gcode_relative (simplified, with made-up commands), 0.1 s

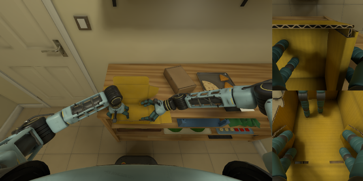R 399 -51 895, 1 82 -58, 100 -1 0, 85, tips 18 -50 132, 19 50 131, -19 50 132, -19 -50 132. L 390 108 877, 1 3 -100, 1 100 3, 84, tips 18 43 131, 19 -57 131, -19 -44 130, -19 43 131. Base. Head 0 54. Camera 124 -1 1501, 58 0 -81, 0 -100 0

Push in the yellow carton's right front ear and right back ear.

T1 G91 G1 X0.4 Y-1.9 Z0.0 A0.0 B0.0 C0.0 S44.7
T1 M100 (thumb) 0.0 12.3 -1.3
T1 M100 (index) 0.0 -17.5 -3.2
T1 M100 (middle) 0.0 -17.4 -2.9
T1 M100 (ring) 0.0 17.4 -2.9
T2 G91 G1 X0.0 Y0.0 Z0.0 A0.0 B0.0 C0.0 S72.5
T2 M100 (index) 0.0 3.8 -0.2
